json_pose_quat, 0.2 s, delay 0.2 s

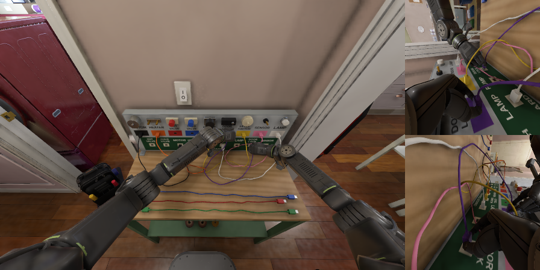R 623 -284 863, 78 -1 -62, 1 100 0, 6, tips 14 26 104, 13 52 105, 6 37 53, -9 36 47, -18 35 43. L 626 -126 961, 78 -1 -63, 1 100 0, 6, tips 14 -27 104, 13 -52 105, 5 -38 52, -8 -35 47, -18 -35 42. Base. Head 0 45. Camera 132 -2 1462, 71 0 -71, 0 -100 0
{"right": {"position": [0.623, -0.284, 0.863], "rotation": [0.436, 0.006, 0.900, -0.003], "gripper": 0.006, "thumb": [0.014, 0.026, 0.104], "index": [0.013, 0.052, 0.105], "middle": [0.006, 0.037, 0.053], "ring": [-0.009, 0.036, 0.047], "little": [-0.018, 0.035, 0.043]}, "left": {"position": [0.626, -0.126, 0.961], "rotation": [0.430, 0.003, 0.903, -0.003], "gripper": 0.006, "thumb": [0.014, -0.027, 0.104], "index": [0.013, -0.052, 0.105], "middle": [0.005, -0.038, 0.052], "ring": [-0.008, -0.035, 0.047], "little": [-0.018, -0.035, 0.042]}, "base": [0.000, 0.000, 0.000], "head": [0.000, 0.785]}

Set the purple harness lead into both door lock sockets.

{"right": {"position": [0.634, -0.285, 0.863], "gripper": 0.000, "thumb": [0.016, 0.048, 0.095], "index": [0.017, 0.030, 0.096]}, "left": {"position": [0.636, -0.126, 0.961], "rotation": [0.430, 0.002, 0.903, -0.003], "gripper": 0.000, "thumb": [0.016, -0.050, 0.094], "index": [0.017, -0.030, 0.096], "middle": [0.005, -0.037, 0.053], "ring": [-0.009, -0.036, 0.047], "little": [-0.018, -0.035, 0.043]}, "head": [0.002, 0.787]}
